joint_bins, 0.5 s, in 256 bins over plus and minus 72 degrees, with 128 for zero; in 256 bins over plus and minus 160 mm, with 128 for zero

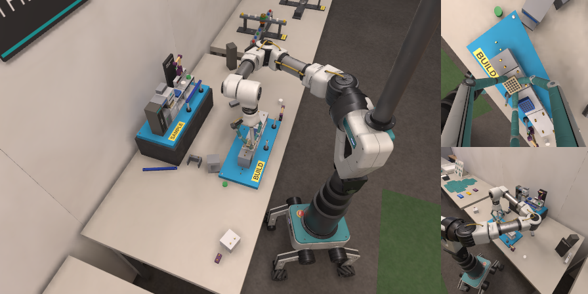R joints 88 55 -73 122 -85 102 -28, 391 -168 105, -5 1 -100, 9 -100 -2, 30, tips 0 -24 199, 13 8 198, -21 14 199. Torso joints 278. Base. Camera 523 585 1084, 0 -60 -80, -100 5 -3

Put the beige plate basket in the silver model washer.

128 128 128 128 128 128 128 46 128 118 130 134 131 130 117 141 132 128 128 128 128
